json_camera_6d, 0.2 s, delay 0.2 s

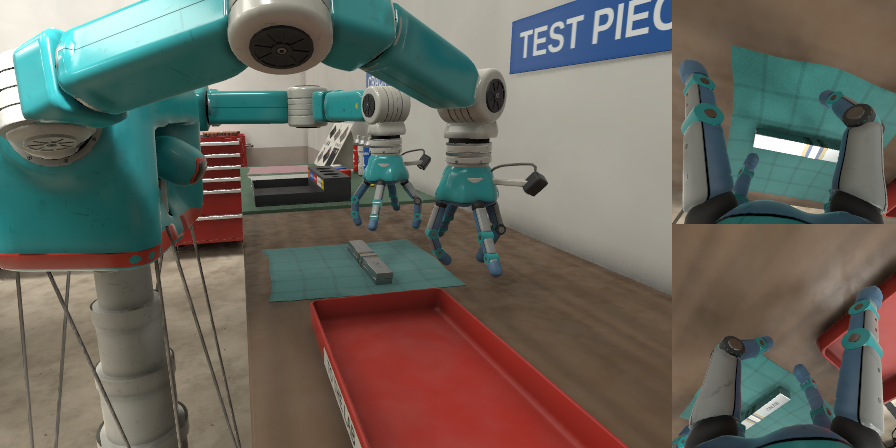R 179 44 655, 2 98 22, -99 5 -15, 36, tips 0 -25 123, 90 0 114, 0 25 123, -95 0 110. L 95 -6 891, 3 97 23, 94 5 -33, 96, tips 0 56 123, 93 0 112, 0 -54 123, -97 0 108. Base. Camera 267, -3 -97 -23
{"right": {"position": [0.179, 0.044, 0.655], "rotation": [0.162, 0.215, -0.963, -0.987, 0.054, -0.154], "gripper": 0.036, "thumb": [0.000, -0.025, 0.123], "index": [0.090, 0.000, 0.114], "middle": [0.000, 0.025, 0.123], "ring": [-0.095, 0.000, 0.110]}, "left": {"position": [0.095, -0.006, 0.891], "rotation": [0.334, -0.225, 0.915, 0.942, 0.051, -0.332], "gripper": 0.096, "thumb": [0.000, 0.056, 0.123], "index": [0.093, 0.000, 0.112], "middle": [0.000, -0.054, 0.123], "ring": [-0.097, 0.000, 0.108]}, "base": [0.000, 0.000, 0.000]}

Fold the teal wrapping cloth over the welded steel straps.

{"right": {"position": [0.179, 0.046, 0.707], "rotation": [0.130, 0.216, -0.968, -0.991, 0.045, -0.123], "gripper": 0.037, "thumb": [0.000, -0.025, 0.123], "index": [0.094, 0.000, 0.110], "middle": [0.000, 0.024, 0.123], "ring": [-0.096, 0.000, 0.108]}, "left": {"position": [0.119, -0.003, 0.927], "rotation": [0.137, -0.231, 0.963, 0.990, 0.005, -0.140], "gripper": 0.070, "thumb": [0.000, 0.045, 0.123], "index": [0.096, 0.000, 0.108], "middle": [0.000, -0.035, 0.123], "ring": [-0.097, 0.000, 0.108]}, "base": [0.000, 0.000, 0.000]}
